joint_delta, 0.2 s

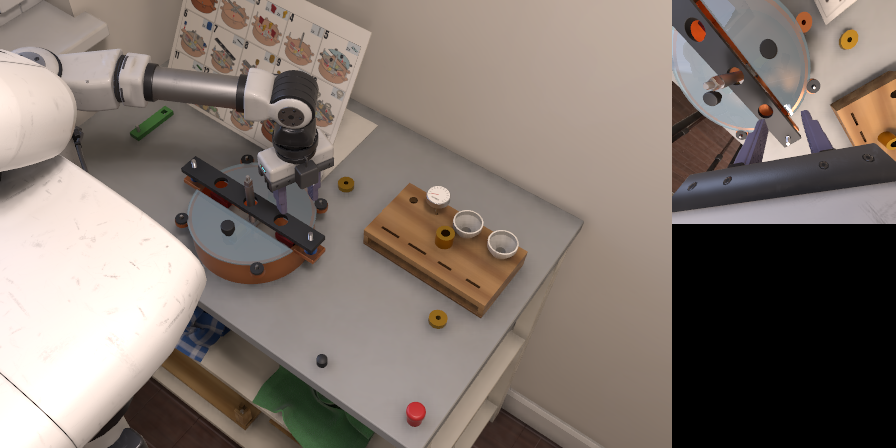R joints -68 99 89 126 83 86 55, 625 30 960, -1 1 -100, 92 -40 -1, 47. Torso joints 674. Base. Camera 10 -496 1949, 49 36 -80, 59 -80 1

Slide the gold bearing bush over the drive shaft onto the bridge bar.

R592495500469503502589500
